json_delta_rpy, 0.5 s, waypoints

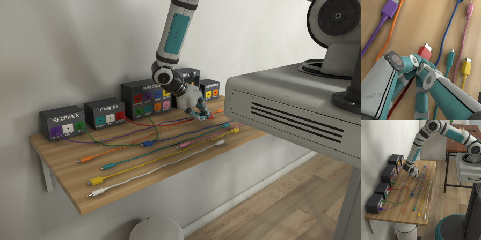R 538 -111 963, -12 -70 -71, -90 38 -22, 6, tips 0 -12 147, 2 -1 149, 5 9 151, -6 10 145, -10 -5 145. Base. Camera -161 588 1336, 71 -59 -38, -63 -77 1

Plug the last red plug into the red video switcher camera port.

{"arm": {"position": {"x": 0.1, "y": -0.2, "z": 5.7}, "rotation": {"roll": -0.1, "pitch": 0.0, "yaw": 0.0}, "thumb": {"thumb_x": 0.0, "thumb_y": 15.9, "thumb_z": -9.7}, "index": {"index_x": -23.1, "index_y": 8.1, "index_z": -15.9}, "middle": {"middle_x": -17.7, "middle_y": -25.9, "middle_z": -19.4}, "ring": {"ring_x": 10.5, "ring_y": -16.5, "ring_z": -12.5}, "little": {"little_x": 17.7, "little_y": 7.3, "little_z": -12.7}}, "base": {"forward": 0.0, "left": 0.1, "turn_left": 0.0}}
